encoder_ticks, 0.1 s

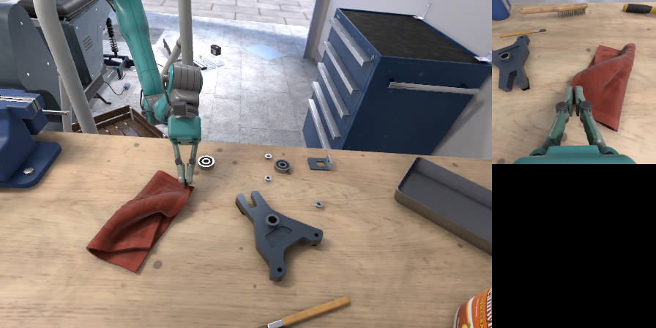R joints 16 35 101 -19 -81 -165, 1027 -288 1050, 66 -52 -53, -62 -78 0, 3. Camera 1384 -524 1491, -46 57 -68, 72 69 9
2233,2449,3196,1835,1129,174,3

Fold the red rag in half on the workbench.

2234,2445,3199,1837,1129,173,1
